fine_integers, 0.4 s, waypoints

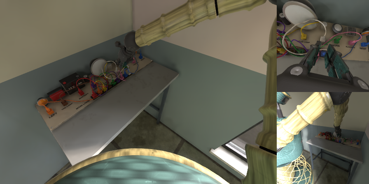R 772 131 143, 45 37 -81, 64 -76 0, 23. Base. Camera 130 2 566, 68 2 -74, 3 -100 0
77238,13131,14259,-26377,-9660,-8487,2326,0,0,0

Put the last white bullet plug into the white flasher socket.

73513,10017,21062,-26392,-9684,-8424,2327,-2,1,0
